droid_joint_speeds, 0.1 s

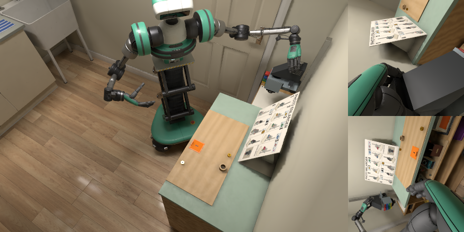R joints -10 37 30 114 115 -89 65, 347 -249 1103, -22 96 16, 71 27 -65, 96, tips 15 -12 123, 21 106 124, 4 106 125, -13 107 122, -28 104 102. L joints -5 63 49 66 86 -84 -97, 367 707 1041, 36 31 -88, -68 73 -1, 74, tips 15 -4 126, 21 -95 127, 4 -91 126, -12 -92 122, -27 -95 107. Torso joints 317. Base. Camera 1231 -314 2064, -57 14 -81, 29 96 -4

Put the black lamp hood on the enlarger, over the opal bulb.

[0.00, 0.00, 0.00, 0.00, 0.00, 0.00, 0.00, 0.00, 0.000, 0.000, 0.000, 0.000, 0.000, 0.000, 0.000, 0.000, 0.000, 0.000, 0.000, 0.000, 0.000, 0.000, 0.000, -0.01, -0.03, -0.01, 0.00, -0.01, 0.02, -0.02, 0.38, 0.000, 0.000, 0.000, 0.000, 0.000, 0.000, 0.000, 0.000, 0.000, 0.000, 0.000, 0.000, 0.000, 0.000, 0.000, 0.000, 0.000, 0.000, 0.00]
